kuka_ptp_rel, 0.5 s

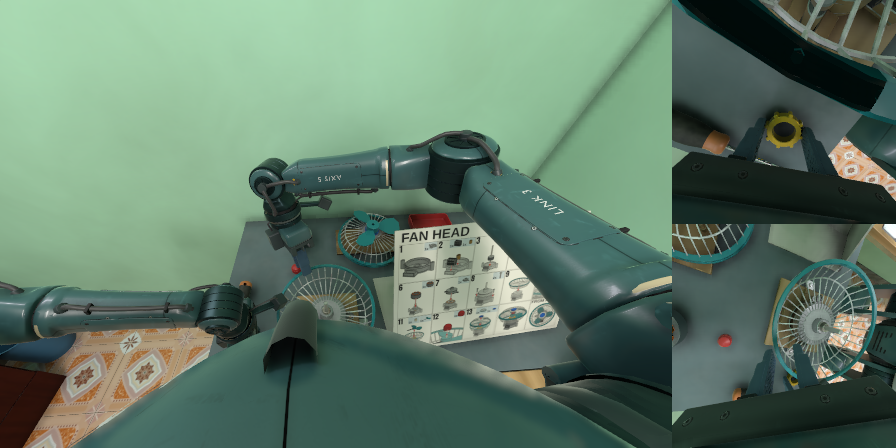R joints 84 3 -99 79 -80 92 -40, 385 25 933, -30 -15 -94, -85 -41 33, 26. L joints 64 45 -110 125 51 -72 10, 275 153 799, 0 0 -100, -98 -18 0, 50. Torso joints 445. Base. Head -8 48. Camera 107 -11 1371, 66 -9 -74, -14 -99 0

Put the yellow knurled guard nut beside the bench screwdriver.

L: PTP_REL {A1 0.73, A2 -0.57, A3 -1.41, A4 -0.58, A5 -0.07, A6 1.04, A7 0.31}
L: GRIP(39.8)
